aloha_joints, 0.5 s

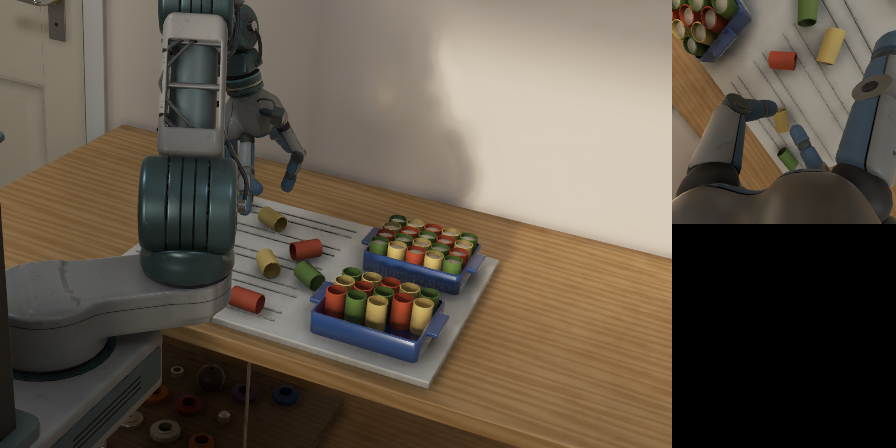R joints 46 -73 33 87 35 59 -101, 596 -39 111, 8 -29 -95, -12 95 -30, 32, tips 0 -25 158, 124 0 138, 0 25 157, -124 0 138. Torso joints 535. Base. Camera -736 -620 764, 85 29 -44, 37 -93 9
[0.804, -1.280, 0.583, 1.511, 0.616, 1.030, -1.768, 0.20, 0.000, -0.025, 0.158, 0.124, 0.000, 0.138, 0.000, 0.025, 0.157, -0.124, 0.000, 0.138, 0.535, 0.000, 0.000, 0.000]

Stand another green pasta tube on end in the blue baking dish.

[0.261, -0.925, 0.872, 1.243, 1.055, 0.963, -2.002, 0.20, 0.000, -0.025, 0.158, 0.124, 0.000, 0.138, 0.000, 0.025, 0.157, -0.124, 0.000, 0.138, 0.535, 0.000, 0.000, 0.000]
